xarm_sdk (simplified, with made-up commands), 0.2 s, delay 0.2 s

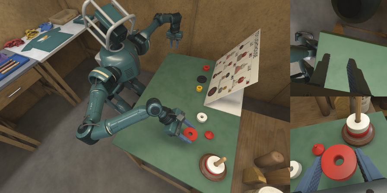R 590 -299 920, 76 4 -65, 5 -100 0, 58. L 279 351 881, -1 1 -100, 100 0 -1, 32. Base. Camera 582 -551 1506, -37 49 -79, 88 46 -13
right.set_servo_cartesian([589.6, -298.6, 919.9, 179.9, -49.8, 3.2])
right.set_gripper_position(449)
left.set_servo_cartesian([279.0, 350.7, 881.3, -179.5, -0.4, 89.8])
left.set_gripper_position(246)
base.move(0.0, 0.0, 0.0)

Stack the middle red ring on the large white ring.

right.set_servo_cartesian([625.3, -319.0, 981.8, 179.7, -50.1, 1.5])
right.set_gripper_position(400)
left.set_servo_cartesian([279.0, 350.7, 881.6, -179.5, -0.4, 89.8])
base.move(-0.2, 0.0, 0.0)
